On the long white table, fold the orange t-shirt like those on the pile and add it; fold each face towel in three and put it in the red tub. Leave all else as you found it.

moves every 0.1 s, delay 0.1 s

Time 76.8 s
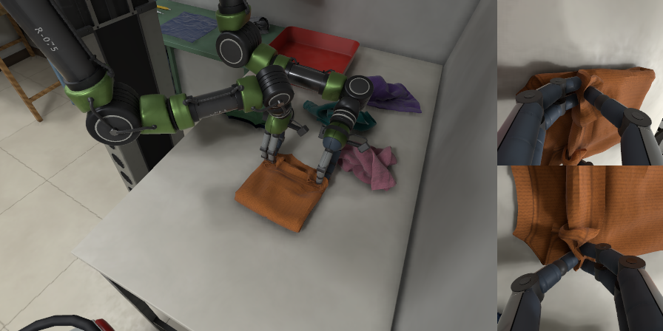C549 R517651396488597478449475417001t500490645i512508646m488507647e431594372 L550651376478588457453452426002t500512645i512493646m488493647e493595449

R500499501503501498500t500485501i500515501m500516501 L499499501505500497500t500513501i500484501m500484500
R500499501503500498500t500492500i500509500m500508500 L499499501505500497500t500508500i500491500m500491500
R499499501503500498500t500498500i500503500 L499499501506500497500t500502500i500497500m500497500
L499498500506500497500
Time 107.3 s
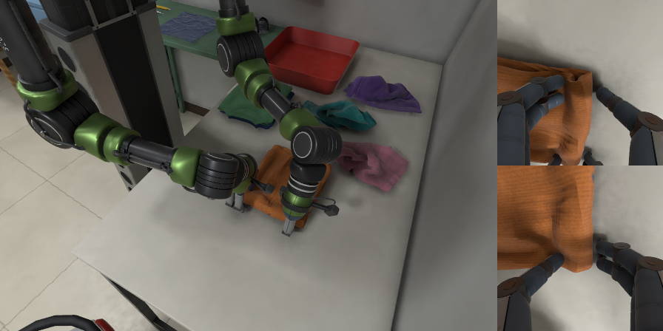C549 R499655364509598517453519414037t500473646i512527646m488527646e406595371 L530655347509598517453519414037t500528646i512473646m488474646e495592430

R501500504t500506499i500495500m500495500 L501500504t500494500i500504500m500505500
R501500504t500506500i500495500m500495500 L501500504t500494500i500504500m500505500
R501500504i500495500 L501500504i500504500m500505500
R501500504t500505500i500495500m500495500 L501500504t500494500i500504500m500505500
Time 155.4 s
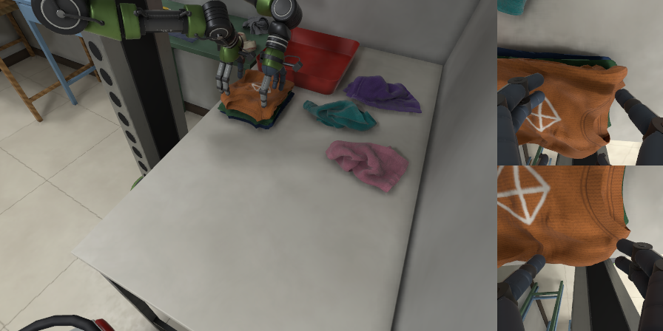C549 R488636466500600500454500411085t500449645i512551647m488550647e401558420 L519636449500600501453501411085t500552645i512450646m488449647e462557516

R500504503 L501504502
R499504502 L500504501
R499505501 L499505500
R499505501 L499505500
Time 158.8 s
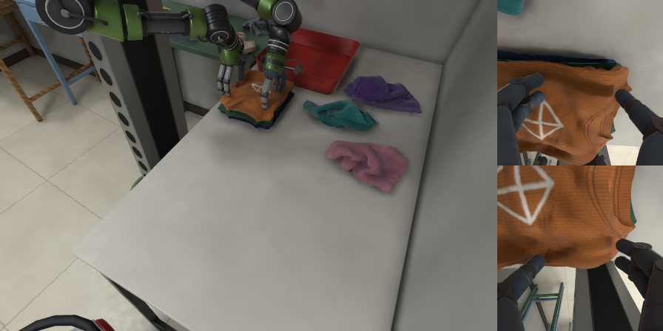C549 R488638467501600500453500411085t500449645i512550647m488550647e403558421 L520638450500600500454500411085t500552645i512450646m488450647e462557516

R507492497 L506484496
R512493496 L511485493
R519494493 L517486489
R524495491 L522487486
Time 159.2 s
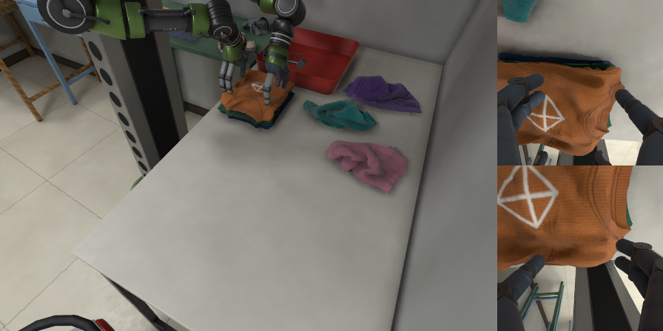C549 R490635466500600500454499411085t500449645i512550647m488550647e404558421 L522633448500600500453500411085t500552645i512449646m488450647e463557515

R526496490 L525489484
R527497490 L525490484
R524498491 L522493486
R519499492 L517494488
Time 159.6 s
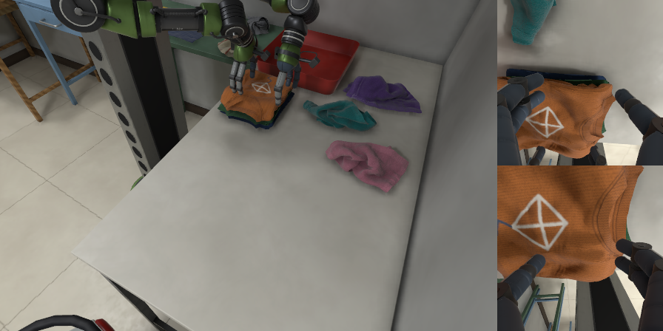C549 R499634463499600500454499411085t500449645i512550647m488550647e410558423 L530630443500600500453500411085t500552645i512449646m488450647e469558511

R511499495 L511496493
hold
hold
hold
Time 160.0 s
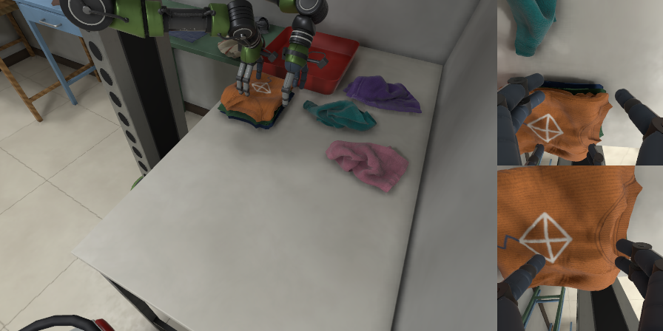C549 R503634461499600500454499411085t500449645i512550647m488550647e414558424 L534629441500600500454500411085t500552645i512449646m488450647e473558507

hold
hold
R500501501
R502502502
R503503503
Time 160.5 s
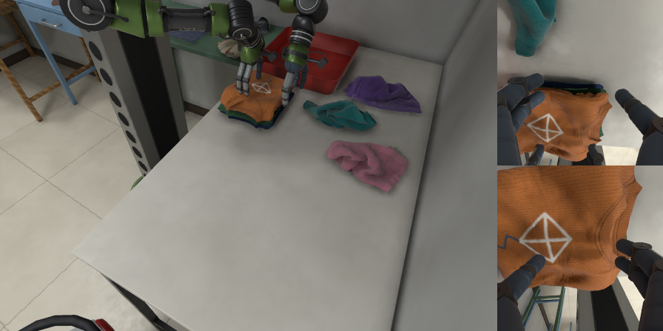C549 R503634461500600500454499411085t500449645i512550647m488550647e414558424 L534629441500600500453500411085t500552645i512449646m488450647e473558507

R504503504
R504503504500499499500
R504504504
R503505503
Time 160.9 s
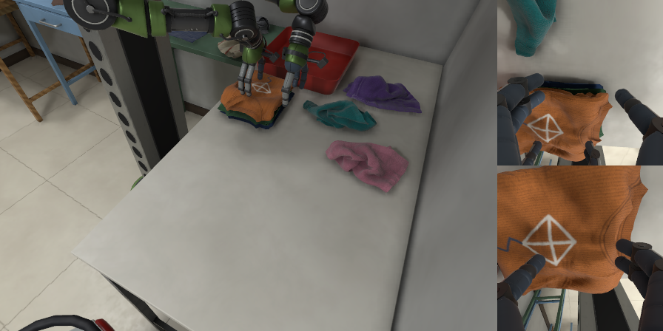C549 R505635462500600500454499411085t500449645i512550647m488550647e416557425 L534629441500600500453500411085t500552645i512449646m488450647e473558507

R502506502
R501507501
R500507501
R499507500
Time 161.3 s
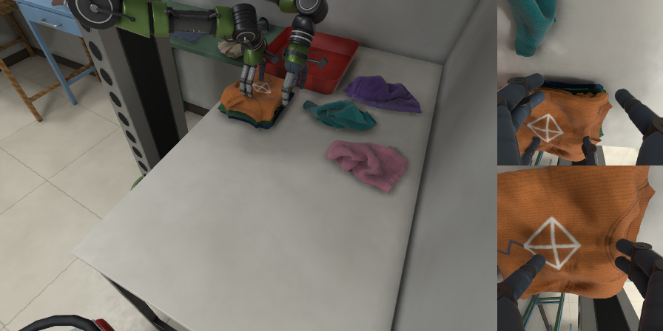C549 R506637463500600499454500411085t500449645i512550647m488550647e418557425 L534629441500600500453500411085t500552645i512449646m488450647e473558507

R499507500
R499507500
R499507500
R499507500
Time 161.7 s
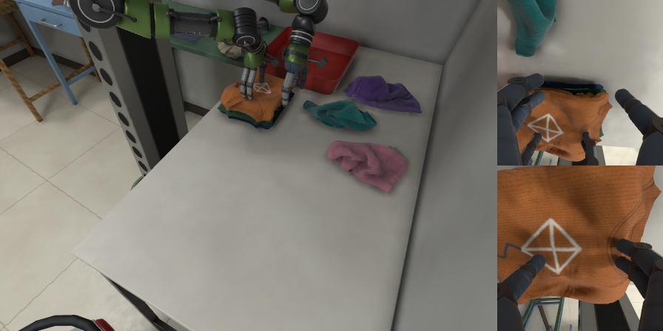C549 R506640463500600500454500411085t500449645i512550647m488550647e419557425 L534629441500600500453500411085t500552645i512449646m488450647e473558507

R499507500
R499507500
R499507500
R499507500
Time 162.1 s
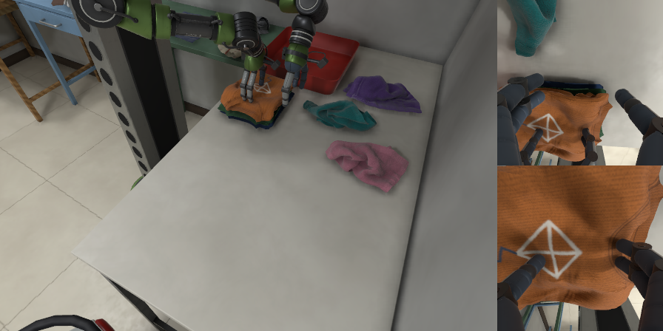C549 R506642463500600499454500411085t500449645i512550647m488550647e420557426 L534629441500600500453500411085t500552645i512449646m488450647e473558507

R499507500
R499507500
R499507500
R499507500
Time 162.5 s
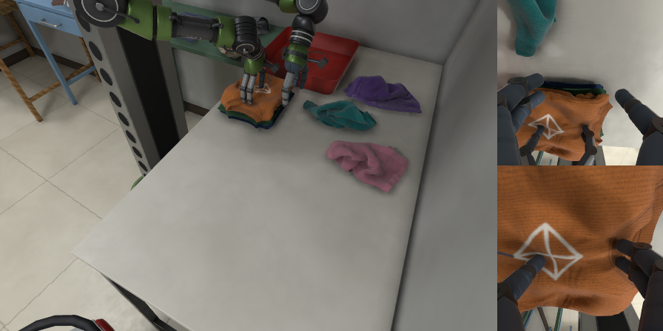C549 R506645463500600500454500411085t500449645i512550647m488550647e421557426 L534629441500600500453500411085t500552645i512449646m488450647e473558507

R499508500i500501500
R499507500
hold
R498503500m500501500
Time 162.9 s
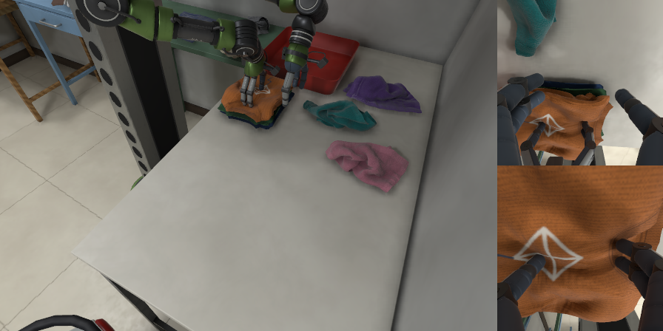C549 R506647463500600499454500411085t500449645i512550647m488550647e422556426 L534629441500600500453500411085t500552645i512449646m488450647e473558507

hold
hold
hold
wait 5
R499492500t500501500i500499500m500499500
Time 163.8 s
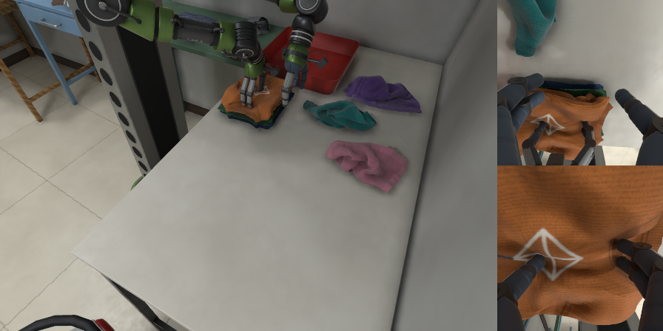C549 R506648463500600500454500411085t500449645i512550647m488551647e422556426 L534629441500600500453500411085t500552645i512449646m488450647e473558507

R499484500501501500500t500510500i500490500m500490500
R499474500t500512500i500488500m500488500
R497470500t500501500i500499500m500499500
R492468499t500507500i500494500m500495500
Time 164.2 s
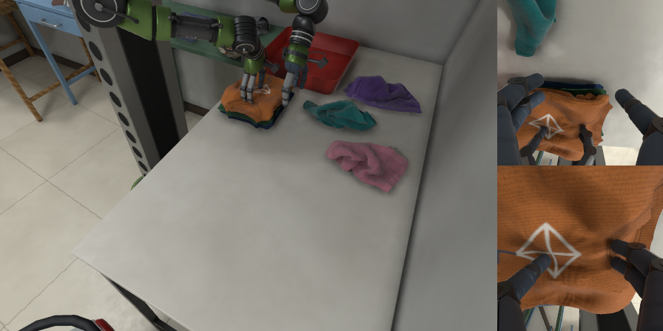C549 R506643463500600500454500411068t500457646i512542647m488542647e420557426 L534629441500600500453500411085t500552645i512449646m488450647e473558507

R484472499t500514498i500489499m500490499
R476480502t500503500i500497500m500497500
R471489507t500502500i500498500m500498500
R468496513t500495500m500501500
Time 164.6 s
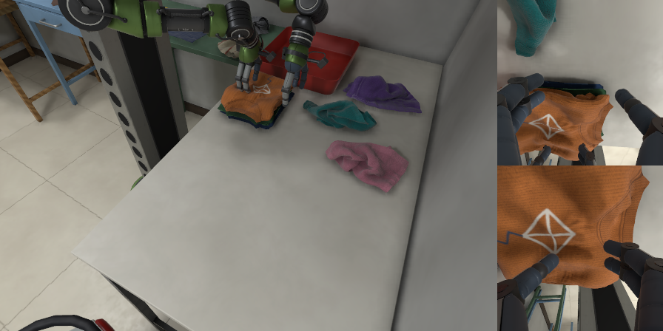C549 R501634463500600500453501411056t500464645i512536646m488537646e413558424 L534629441500600500453500411085t500552645i512449646m488450647e473558507

R469501517t500498500
R472504517
R478505516
R486504510
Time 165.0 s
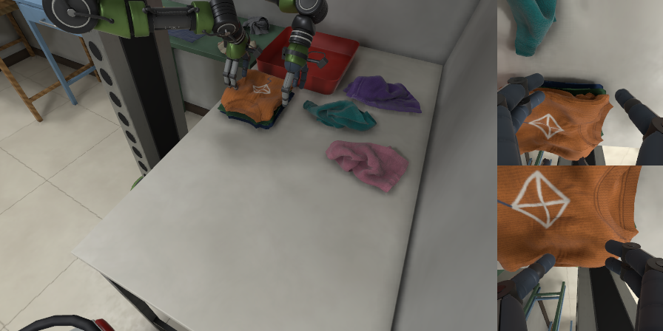C549 R491634468500600500454500411060t500461645i512538646m488538646e406558422 L534629441500600500453500411085t500552645i512449646m488450647e473558507

hold
R497501502
hold
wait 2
L494501504t500491500i500509500m500509500
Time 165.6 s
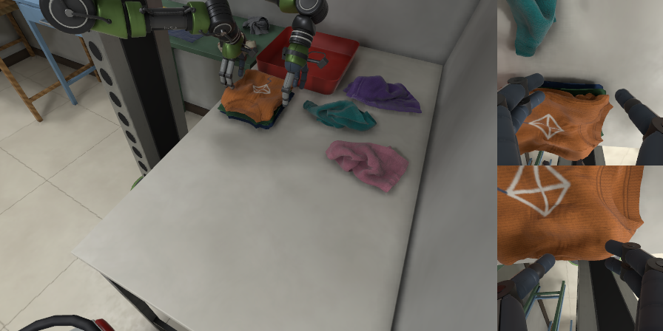C549 R489635470500600500454500411060t500461645i512538646m488538646e404558421 L534629441500600500453500411085t500552645i512449646m488450647e473558507

L488502509t500488500i500513500m500512500
L482505514500500501500t500498500i500501500m500501500
L478507518t500494500i500505500m500504500
L475511519i500503500m500503500
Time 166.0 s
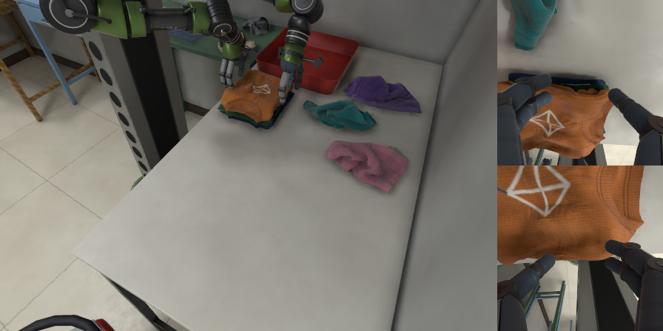C549 R489635470500600500454500411060t500461645i512538646m488538646e404558421 L530630444500600500453500412071t500544645i512457646m488456647e471558509

L475513518t500494500
L478514515t500489498i500509499m500510499
L482514512t500498500i500502500m500502500
L488509508t500501500m500501500
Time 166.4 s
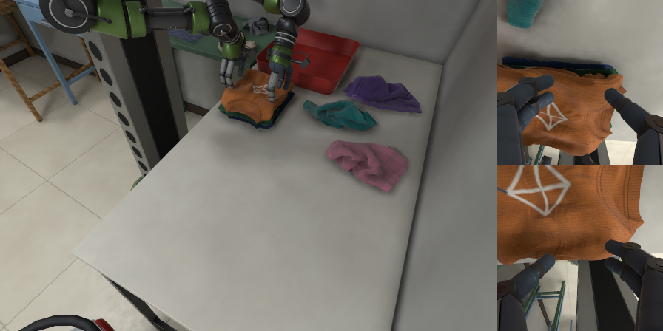C549 R489635470500600500454500411060t500461645i512538646m488538646e404558421 L523634449499600500453500411056t500536645i512463646m488463646e464558514

L493505504
hold
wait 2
R499501500 L499501500
R499503500 L499503500
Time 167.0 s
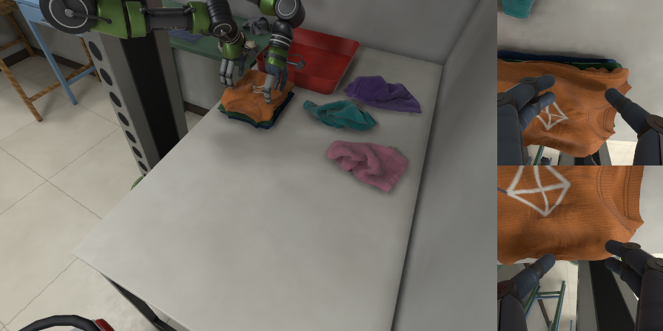C549 R489635470500600500454500411060t500461645i512538646m488538646e404558421 L521636451499600500453500411060t500539645i512462646m488462646e462557515

R499505500 L499505500
R499507500 L499506500
R499507500 L499506500
R499507500 L499507501
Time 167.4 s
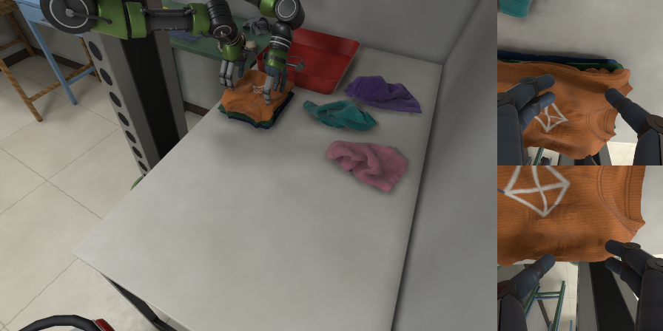C549 R489637470500600500453500411060t500461645i512538646m488538646e404558421 L521637451499600500453500411060t500539645i512462646m488462646e462557515

R499507500 L499507501
R498508500 L499507501
R499507500 L500506500
R499507500 L500507500500500499500
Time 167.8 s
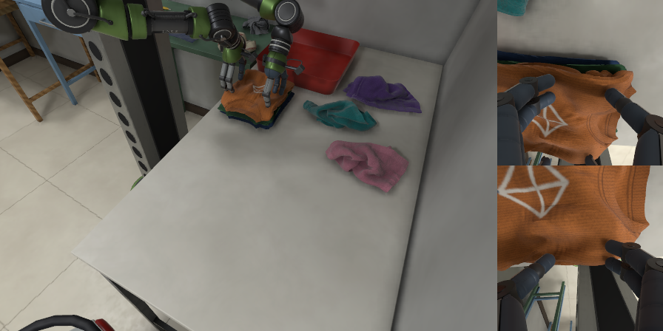C549 R489639470500600500454500411060t500461645i512538646m488538646e405558422 L521640451499600500453500411060t500539645i512462646m488462646e463557515

R499507500 L500507500
R499508500 L499507500
R499507501 L499507500
R499507501 L499507500
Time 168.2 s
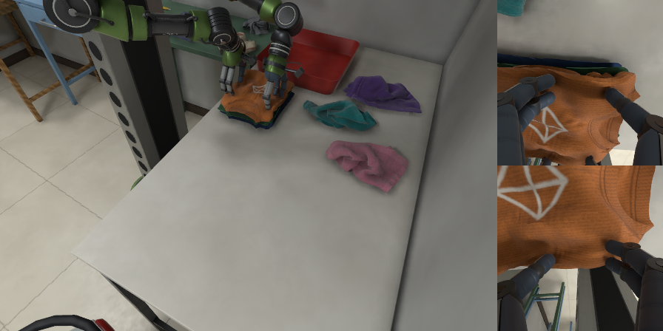C549 R489642470500600500454500411060t500461645i512538646m488538646e406558422 L521642451500600500453500411060t500539645i512462646m488462646e464558514

R499507501 L499507500
R499508500 L499507500
R499508500i500501500 L499507501
R499508500 L499507501
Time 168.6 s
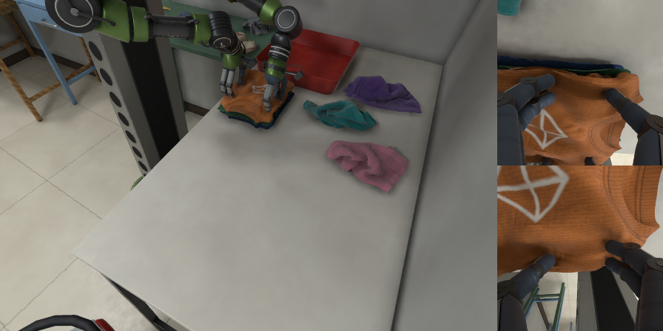C549 R489644470500600500453500411060t500461645i512538646m488538646e407558422 L521645451500600500454500411060t500539645i512462646m488462646e464558514

R499507500 L499507501
R499508500 L499507500
R499508500 L499508500
R499507500 L499507500t500500501
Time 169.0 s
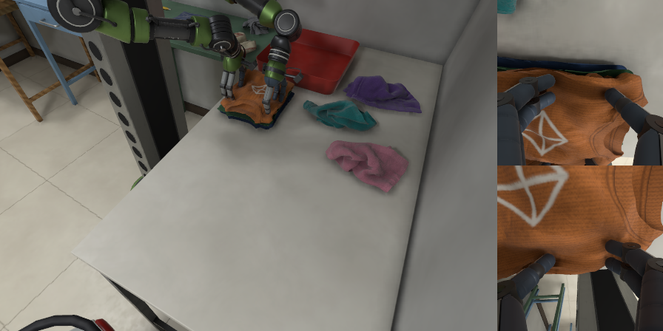C549 R489647470500600500454500411060t500461645i512538646m488538646e407558423 L521647451500600500453500411060t500539645i512462646m488463646e465558513

Lm500499500
Rm500501501 Lt500501501
Ri500501501
R499501500t500500501
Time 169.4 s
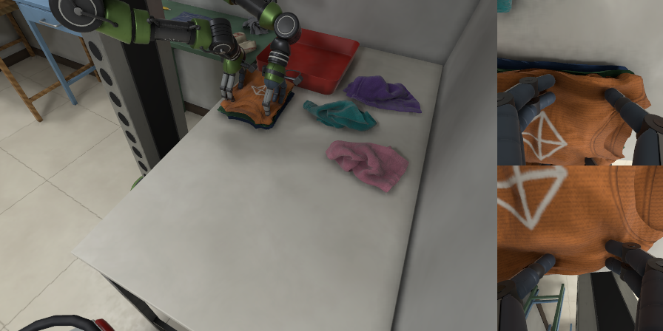C549 R489648470500600500454500411060t500461645i512538647m488538647e408558423 L521648451500600500454500411060t500539646i512462646m488463646e465558513

hold
Li500499501m500498501
Ri500501500
Lt500501500
hold
Rm500500499 Lt500501499
Rt500500499
R499500500i500502500 L499500501m500499500
R499496500t500499499 L499496501
R499491500 L499491501i500500499
R499485500 L499485500
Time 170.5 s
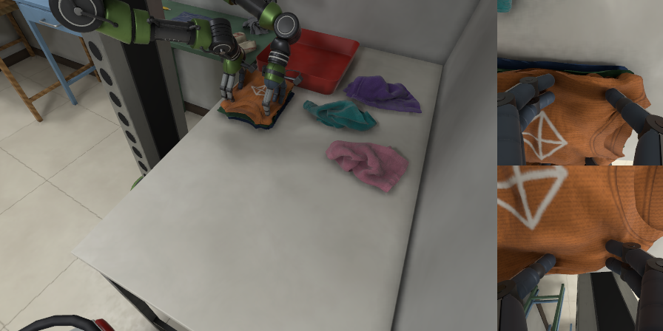C549 R489648470500600500454500411060t500461645i512538647m488538646e408558423 L521648451500600500454500411061t500539645i512462647m488462647e465558513

R499481500i500501500 L499480500500499500500
R500477500499500501500 L499477500t500500501m500500499
R500475500i500499500 L499474500
R500474500 L500474500t500499500
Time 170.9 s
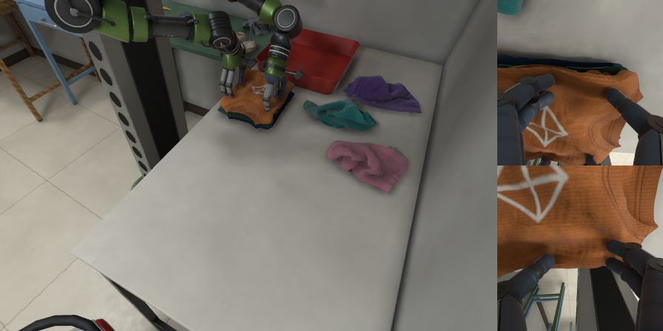C549 R489643470500600500454500411061t500460645i512539647m488538646e406558422 L521643451500600500454500411062t500540645i512462646m488461647e463558515

R500475499500500500500 L500475499
R501477495 L502477497m500500501
R502479489 L503478493
R503480481 L507479488
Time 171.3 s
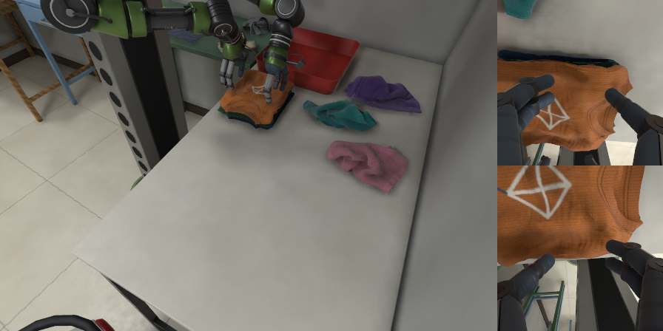C549 R489635470500600500454500411061t500460645i512538647m488538646e404558421 L521635451500600500454500411061t500539645i512462646m488461646e462557516

R504480475 L509480483m500501500
R506481468 L513481479
R507483463 L515483476
R507485461 L515485475
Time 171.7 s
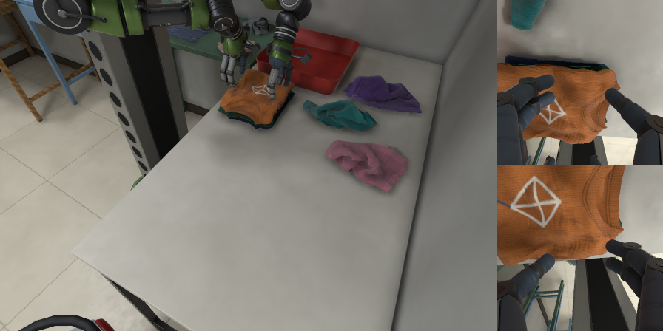C549 R491628462500600500453500411061t500460645i512538647m488538646e402558421 L524628446500600500454500411060t500539645i512462646m488462647e465558514

R506488463 L515487476
R505490468 L513490479500500499500
R504493475 L510493484
R503495485 L505496490
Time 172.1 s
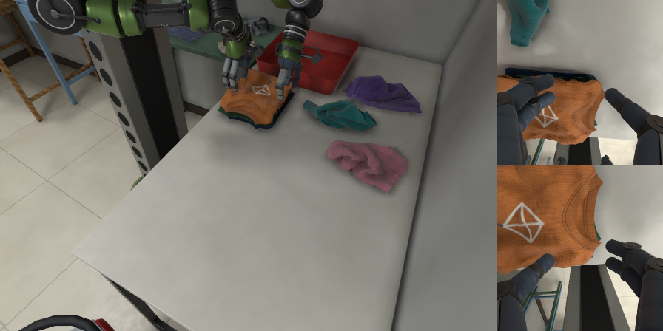C549 R493624450499600500454500411061t500460645i512538647m488538646e401558421 L529624438500600500454500411060t500539645i512462646m488462647e472558509

R501498493
L500498499
hold
hold
hold
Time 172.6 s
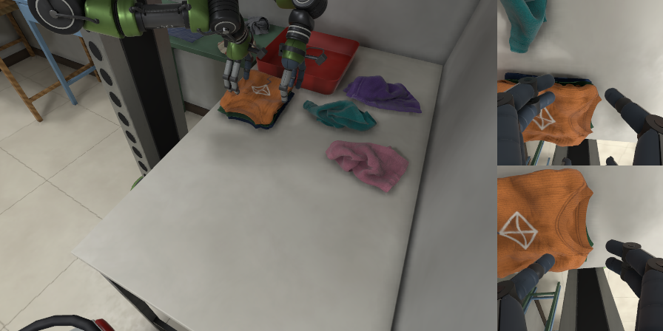C549 R494623446500600500454500411061t500460645i512538647m488538646e401558421 L531623436501600500454500411060t500539645i512462646m488462647e473558507

B502499505
B508498516
B516496532
B524495548
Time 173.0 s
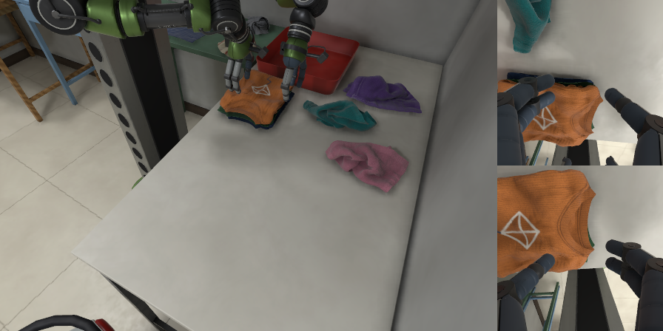C549 R496623447500600500456500410061t500460645i512538647m488538646e403558420 L533623437501600500457500410060t500539645i512462646m488462647e474558507

B530494561
B535493570
B537493574
B537493574
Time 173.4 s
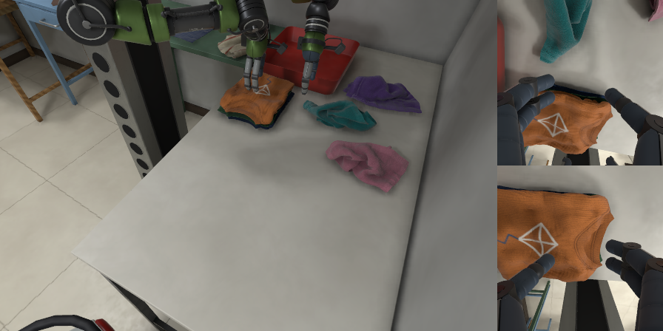C549 R509623450500600500472500404061t500460645i512538647m488538646e420558408 L547623447501600500473500404060t500539645i512462646m488462647e476558506

B534494570
B530494562
B524495550
B516496534
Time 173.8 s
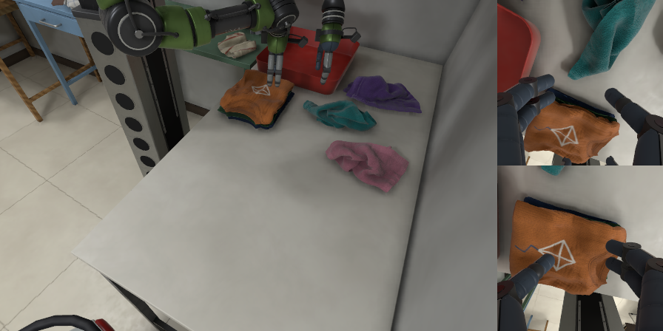C549 R522623457499600500491500400061t500460645i512538647m488538646e443558398 L560623461500600500492500400060t500539645i512462646m488462647e479558505

B508498518
hold
hold
hold
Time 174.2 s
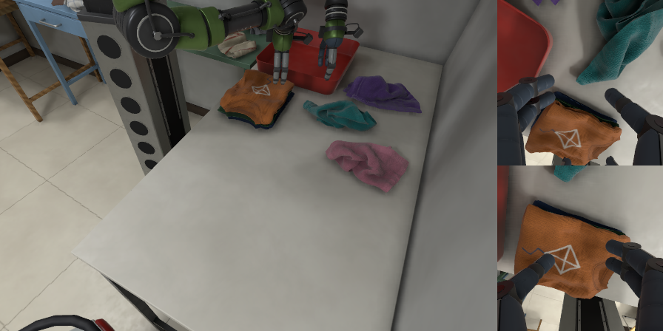C549 R524623459500600500496500400061t500460645i512538647m488538646e451558396 L562623465500600500497500400060t500539645i512462646m488462647e479558505

hold
hold
hold
hold
